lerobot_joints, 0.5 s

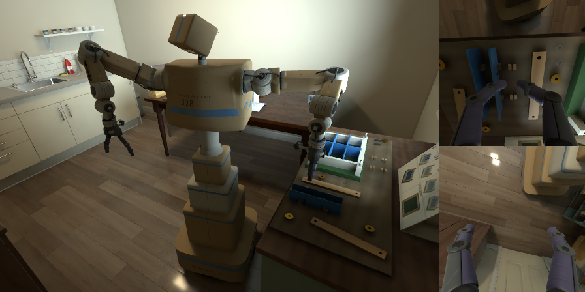R joints -38 136 19 129 -46 10 67, 293 -367 149, 0 0 -100, 0 100 0, 126, tips 0 -74 146, 0 74 147. L joints 47 96 -57 117 -78 -2 97, 219 525 100, 1 0 -100, -97 25 0, 18, tips 0 17 146, 0 -17 147. Torso joints 520. Base. Camera 1075 430 713, -82 -29 -49, -30 95 -6
{"right_j1.pos": -38.4, "right_j2.pos": 136.2, "right_j3.pos": 19.0, "right_j4.pos": 129.2, "right_j5.pos": -46.1, "right_j6.pos": 9.5, "right_j7.pos": 66.9, "right_grip.pos": 100, "right_thumb_x.pos": 0.0, "right_thumb_y.pos": -74.4, "right_thumb_z.pos": 146.1, "right_index_x.pos": 0.0, "right_index_y.pos": 73.6, "right_index_z.pos": 146.7, "left_j1.pos": 46.7, "left_j2.pos": 95.8, "left_j3.pos": -57.3, "left_j4.pos": 116.8, "left_j5.pos": -77.9, "left_j6.pos": -1.8, "left_j7.pos": 97.4, "left_grip.pos": 14, "left_thumb_x.pos": 0.0, "left_thumb_y.pos": 17.3, "left_thumb_z.pos": 145.6, "left_index_x.pos": 0.0, "left_index_y.pos": -17.1, "left_index_z.pos": 146.5, "t1.pos": 519.8, "forward.pos": 0.0, "left.pos": 0.0, "turn_left.pos": 0.0}

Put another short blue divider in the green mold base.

{"right_j1.pos": -37.8, "right_j2.pos": 135.9, "right_j3.pos": 18.8, "right_j4.pos": 130.1, "right_j5.pos": -46.3, "right_j6.pos": 9.1, "right_j7.pos": 67.2, "right_grip.pos": 100, "right_thumb_x.pos": 0.0, "right_thumb_y.pos": -74.4, "right_thumb_z.pos": 146.1, "right_index_x.pos": 0.0, "right_index_y.pos": 73.6, "right_index_z.pos": 146.8, "left_j1.pos": 46.6, "left_j2.pos": 96.6, "left_j3.pos": -57.7, "left_j4.pos": 117.5, "left_j5.pos": -77.1, "left_j6.pos": -1.7, "left_j7.pos": 97.5, "left_grip.pos": 14, "left_thumb_x.pos": 0.0, "left_thumb_y.pos": 17.2, "left_thumb_z.pos": 145.6, "left_index_x.pos": 0.0, "left_index_y.pos": -17.8, "left_index_z.pos": 146.6, "t1.pos": 519.7, "forward.pos": 74.2, "left.pos": 5.1, "turn_left.pos": 0.1}
